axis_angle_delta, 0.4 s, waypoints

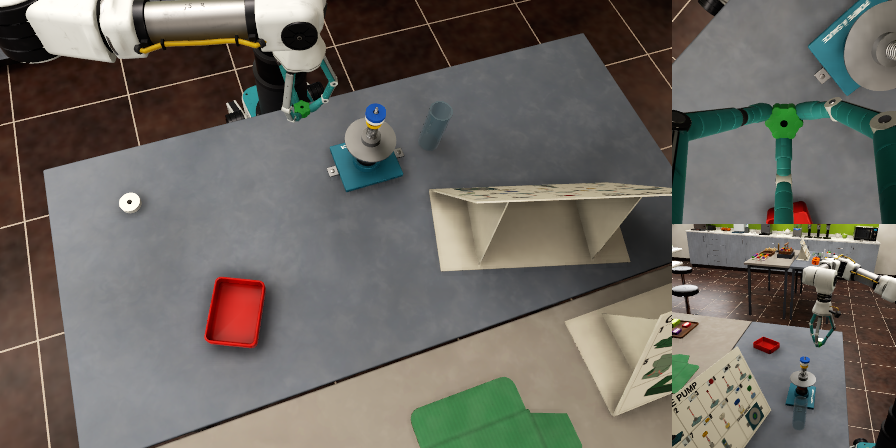R 427 -107 1025, 0 0 -100, 98 20 0, 22, tips 0 -18 199, 15 8 199, -14 8 199. Base. Camera 934 -310 1791, -32 19 -93, 43 90 4

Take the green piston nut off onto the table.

position: -0.8 -1.6 -8.7; rotation: 0.02 0.02 -1.00 18.9; gripper: 0.7; thumb: 0.0 1.5 -0.5; index: -1.6 -1.1 -0.7; middle: 1.3 -1.2 -0.6
base: 0.0 0.0 0.0
